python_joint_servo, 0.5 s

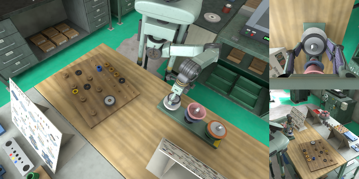R joints -93 106 65 112 65 106 82, 560 219 133, 0 0 -100, -95 31 0, 74. Torso joints 582. Base. Camera 1059 138 835, -54 -17 -82, -37 93 5
arm.servo_j([-1.627, 1.854, 1.129, 1.961, 1.127, 1.847, 1.423])
arm.gripper.move(0.074)
torso.move(0.582)
base.move(0.000, 0.000, 0.000)

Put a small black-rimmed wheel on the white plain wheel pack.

arm.servo_j([-1.628, 1.851, 1.131, 1.963, 1.129, 1.845, 1.423])
arm.gripper.move(0.087)
